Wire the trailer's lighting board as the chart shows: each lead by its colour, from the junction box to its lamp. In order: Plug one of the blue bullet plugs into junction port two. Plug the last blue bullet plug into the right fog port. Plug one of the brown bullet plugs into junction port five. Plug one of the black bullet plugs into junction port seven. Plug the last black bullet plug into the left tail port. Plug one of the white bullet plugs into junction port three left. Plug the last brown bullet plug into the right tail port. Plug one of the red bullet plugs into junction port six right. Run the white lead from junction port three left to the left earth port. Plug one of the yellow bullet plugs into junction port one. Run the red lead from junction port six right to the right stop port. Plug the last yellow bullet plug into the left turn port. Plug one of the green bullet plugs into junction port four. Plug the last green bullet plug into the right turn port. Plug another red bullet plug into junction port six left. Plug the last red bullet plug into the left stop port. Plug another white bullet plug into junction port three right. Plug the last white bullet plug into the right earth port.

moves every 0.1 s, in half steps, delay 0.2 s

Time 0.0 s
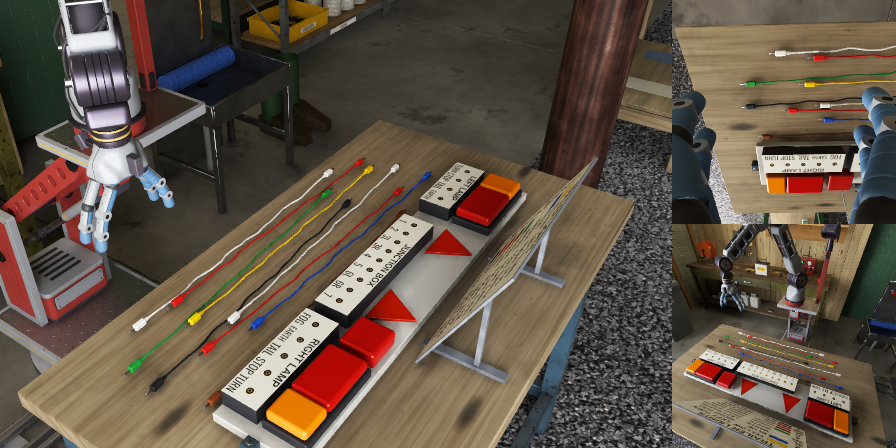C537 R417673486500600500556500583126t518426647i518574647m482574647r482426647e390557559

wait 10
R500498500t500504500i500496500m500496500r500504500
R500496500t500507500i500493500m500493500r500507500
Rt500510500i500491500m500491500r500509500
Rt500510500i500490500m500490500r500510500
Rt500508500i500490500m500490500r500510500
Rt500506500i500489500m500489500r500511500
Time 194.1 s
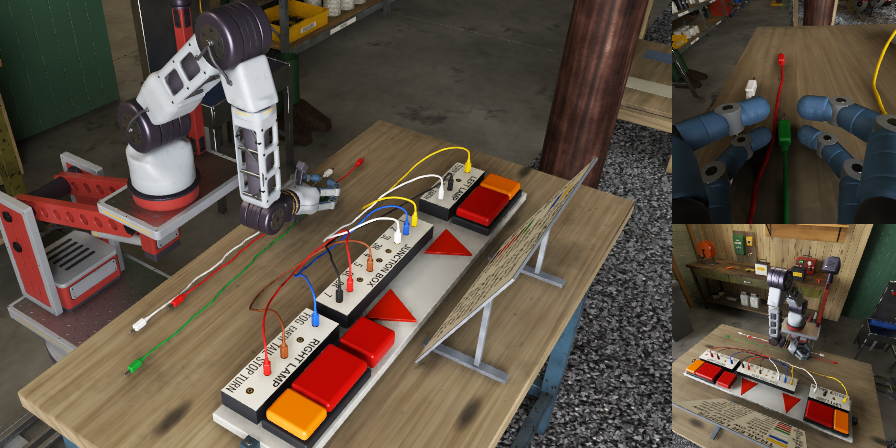C537 R497731599550527582585500448019t518482631i518518631m482520647r482480646e456621555

Rm500480492r500520492
Rm500481491r500519491
Rm500481490r500519490
hold
Rm500481490r500519490
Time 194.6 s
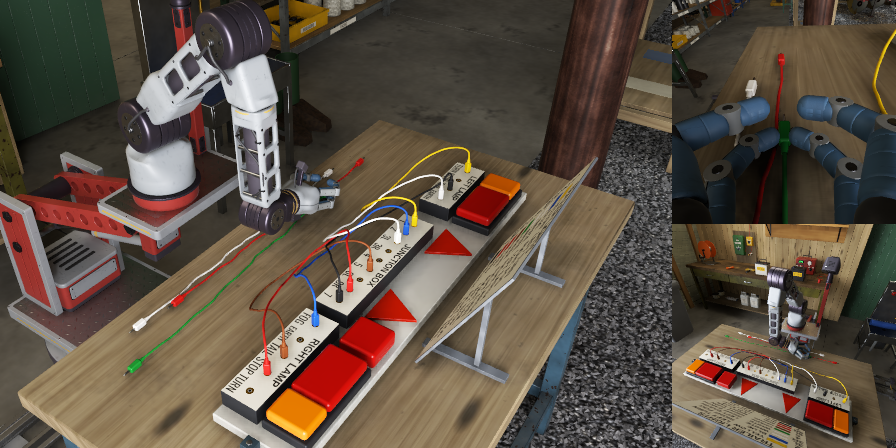C537 R497731599550527582585500448019t518482631i518518631m482511644r482488644e456621555

hold
hold
hold
hold
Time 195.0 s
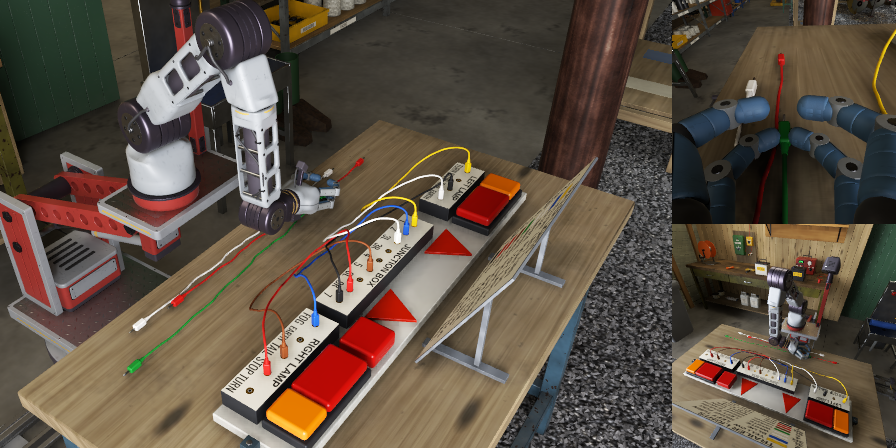C537 R497731599550527582585500448020t518482631i518518631m482511644r482489644e456621555

R500480500497498500500
R501454499496494501500
R506424494494486511500
R513406485494480523500
R523392466487478535500
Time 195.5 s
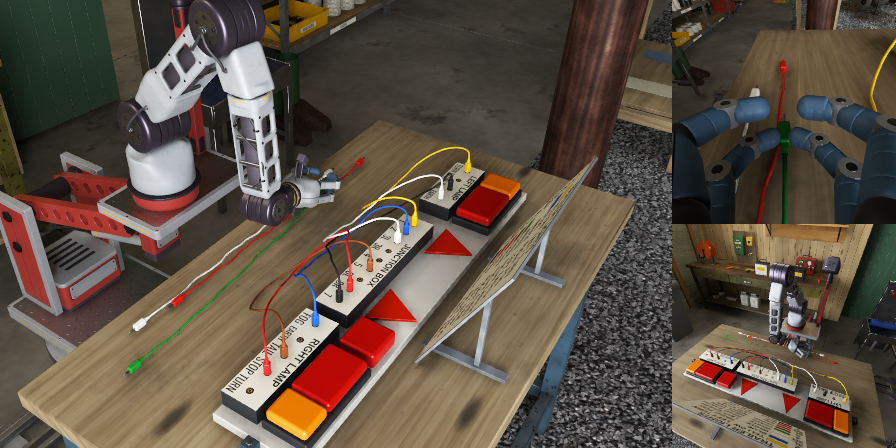C537 R497725598548529583587500450020t518482631i518518631m482511644r482489644e453617558

R534394444479482544500
R544412420470492549500
R550434406467502555500
R551454401466512556500
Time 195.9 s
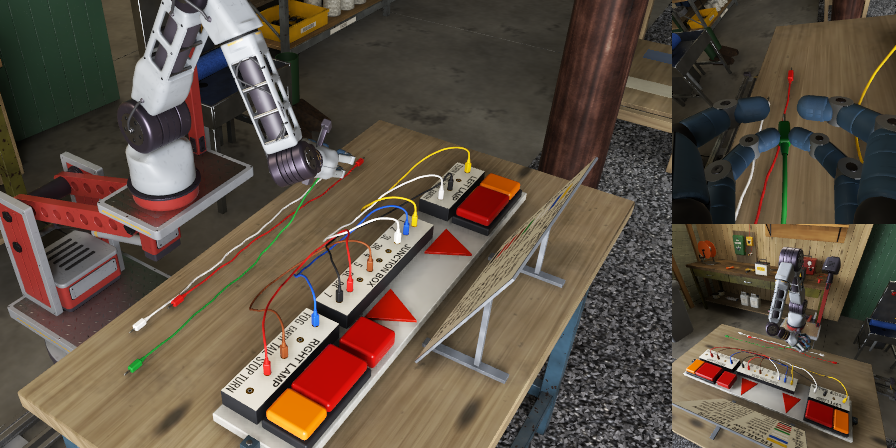C537 R501705590526549583590518461020t518482631i518518631m482511644r482489644e441602573

R551466404466520554500
R549478407464526549500
R546484410463532548500
R542488411462536544500
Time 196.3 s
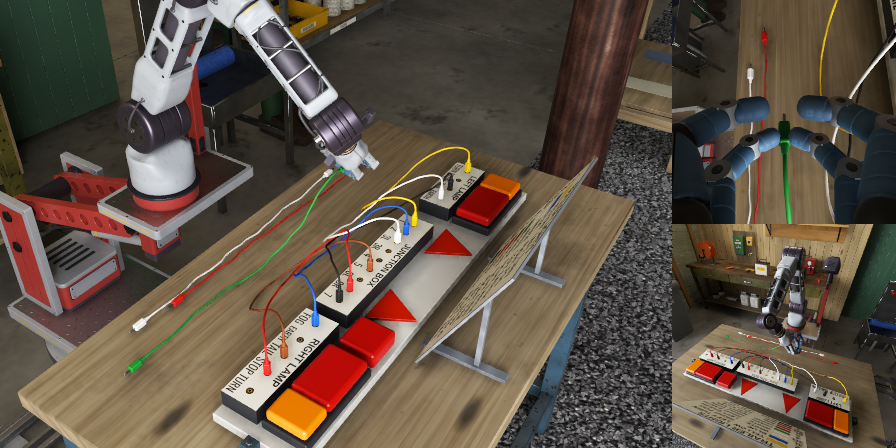C537 R511696570509574566575538446020t518482631i518518631m482511644r482489644e440600576

R542492414462538541500
R540496413460542537500
R539500414460544534500
R536504417462546529500
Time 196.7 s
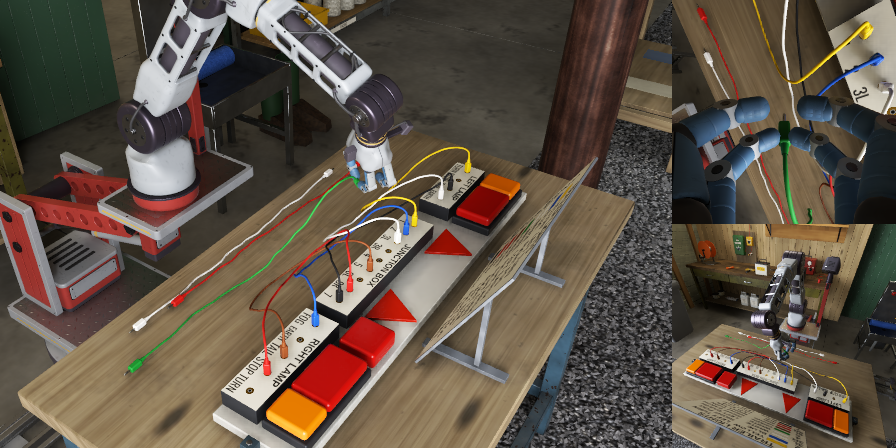C537 R520694551498590543546539420020t518482631i518518631m482511644r482489644e447604574

R534512418462548527500
R532524421460548525500
R530540428462546527500
R521558451470538524500
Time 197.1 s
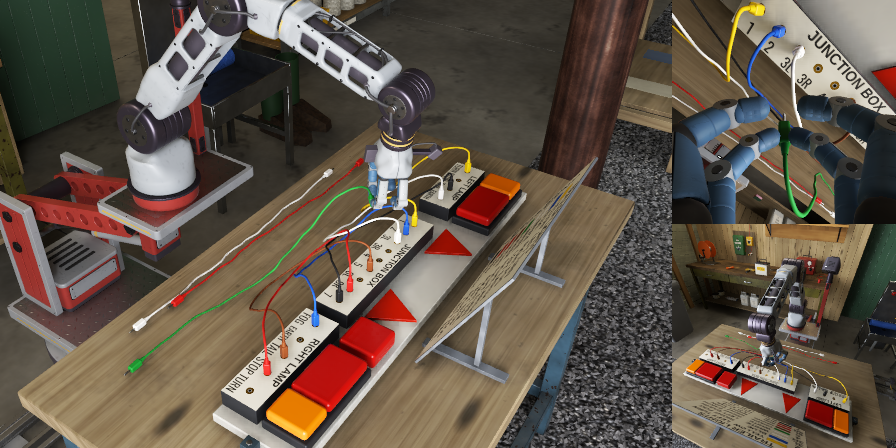C537 R527695533489598519510520402020t518482631i518518631m482511644r482489644e456611571

R511568472482526518500
R503558489493512513500
R501544496500504508500
R500522500
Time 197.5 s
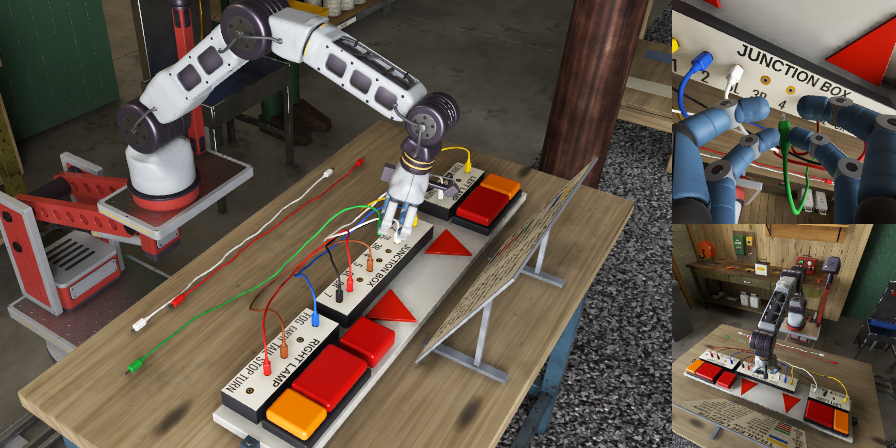C537 R531706523477597505485501401020t518482631i518518631m482511644r482489644e466621567

hold
hold
hold
R501512496499500504500
R503526492497500508500
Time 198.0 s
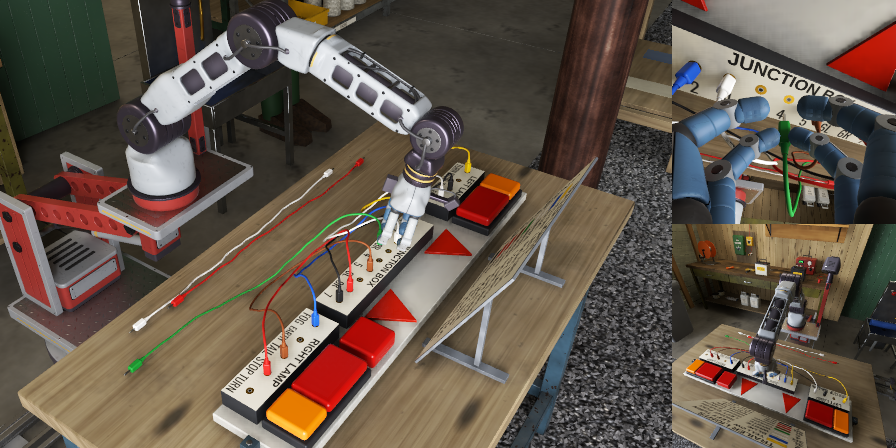C537 R531710523475597505484501401020t518482631i518518631m482511644r482489644e469625566

R501532493
R500528497
R500524500
R500526500
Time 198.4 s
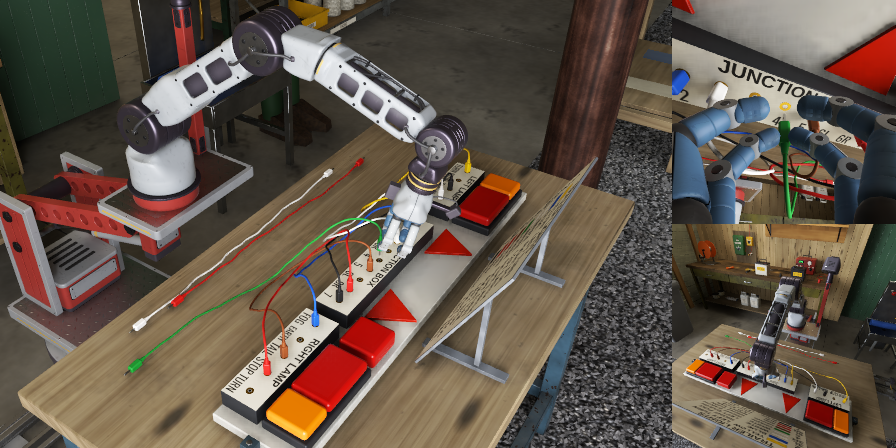C537 R531714522471596504484500401020t518482631i518518631m482511644r482489644e471628565

R499526501
R497530500
R497530500
R496532501
